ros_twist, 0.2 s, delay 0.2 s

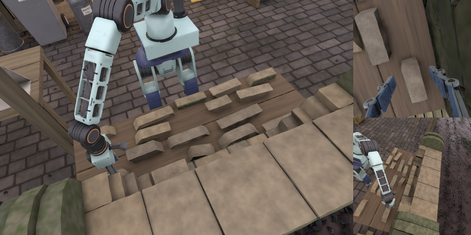R 509 -388 143, 0 0 -100, 100 1 0, 78. Base. Camera 918 -203 919, -57 13 -81, 36 93 -10

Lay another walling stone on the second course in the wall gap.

twist: {linear: {x: -0.018, y: -0.094, z: -0.086}, angular: {x: 0.00, y: 0.00, z: 0.00}}
gripper: {position: 0.078}
cmd_vel: {linear: {x: 0.000, y: 0.000}, angular: {z: 0.00}}
